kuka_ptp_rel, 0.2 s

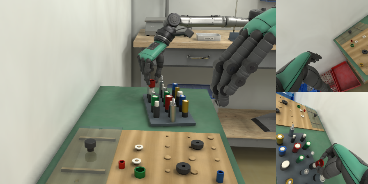R joints 129 76 -115 87 117 -59 -37, 566 -391 913, 0 -1 -100, 76 65 -1, 10, tips 15 29 124, 15 64 125, 7 45 62, -10 43 56, -22 42 51. L joints 108 79 -52 123 88 -98 41, 440 295 1094, 0 1 -100, -100 1 0, 96, tips 15 12 123, 21 -106 124, 4 -106 125, -13 -107 122, -28 -104 102. Torso joints 164. Base. Camera 603 702 1227, 1 -95 -31, -100 -1 1

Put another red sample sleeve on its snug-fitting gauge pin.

R: PTP_REL {A1 -0.67, A2 -1.14, A3 0.03, A4 -1.65, A5 1.28, A6 -1.08, A7 -0.32}
R: GRIP(0.0)
L: PTP_REL {A1 -0.02, A2 -0.03, A3 -0.03, A4 -0.05, A5 -0.04, A6 0.02, A7 -0.03}
